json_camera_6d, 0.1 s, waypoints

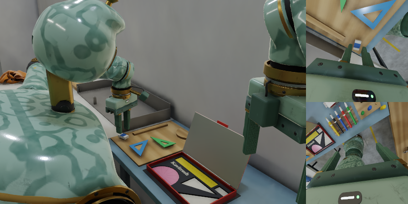R 175 94 400, 0 93 37, 27 36 -89, 110. L -105 91 977, 0 93 38, -60 30 -74, 29. Base. Camera 1369, 0 -93 -37
{"right": {"position": [0.175, 0.094, 0.400], "rotation": [0.962, -0.101, 0.252, 0.272, 0.358, -0.893], "gripper": 0.110}, "left": {"position": [-0.105, 0.091, 0.977], "rotation": [0.802, 0.227, -0.552, -0.597, 0.301, -0.744], "gripper": 0.029}, "base": [0.000, 0.000, 0.000]}

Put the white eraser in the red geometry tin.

{"right": {"position": [0.175, 0.095, 0.400], "rotation": [0.960, -0.098, 0.263, 0.280, 0.360, -0.890], "gripper": 0.110}, "left": {"position": [-0.105, 0.098, 0.979], "rotation": [0.801, 0.228, -0.554, -0.599, 0.301, -0.742], "gripper": 0.029}, "base": [0.000, 0.000, 0.000]}
